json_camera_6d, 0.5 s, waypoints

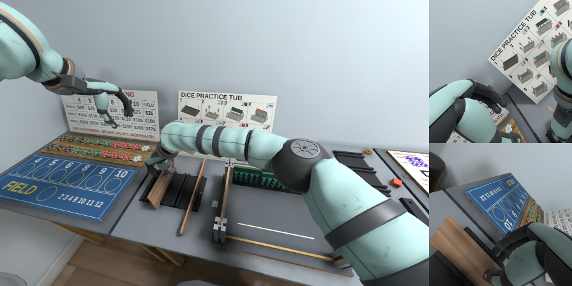R -191 108 509, 3 74 67, -98 -11 16, 19, tips 13 23 104, 20 55 105, 6 55 105. L -242 -64 371, 3 74 67, -20 66 -72, 40, tips 12 -13 105, 20 -66 105, 6 -66 105. Base. Camera 516, -3 -74 -67
{"right": {"position": [-0.191, 0.108, 0.509], "rotation": [-0.192, 0.663, -0.723, -0.981, -0.105, 0.164], "gripper": 0.019, "thumb": [0.013, 0.023, 0.104], "index": [0.020, 0.055, 0.105], "middle": [0.006, 0.055, 0.105]}, "left": {"position": [-0.242, -0.064, 0.371], "rotation": [0.980, 0.109, -0.166, -0.196, 0.663, -0.723], "gripper": 0.040, "thumb": [0.012, -0.013, 0.105], "index": [0.020, -0.066, 0.105], "middle": [0.006, -0.066, 0.105]}, "base": [0.000, 0.000, 0.000]}

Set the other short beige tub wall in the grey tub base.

{"right": {"position": [-0.190, 0.111, 0.511], "rotation": [-0.192, 0.664, -0.723, -0.981, -0.105, 0.164], "gripper": 0.007, "thumb": [0.013, 0.030, 0.104], "index": [0.020, 0.049, 0.105], "middle": [0.005, 0.050, 0.105]}, "left": {"position": [-0.243, -0.065, 0.371], "rotation": [0.980, 0.109, -0.166, -0.196, 0.663, -0.723], "gripper": 0.040, "thumb": [0.013, -0.013, 0.105], "index": [0.020, -0.066, 0.105], "middle": [0.006, -0.066, 0.105]}, "base": [0.000, 0.000, 0.000]}
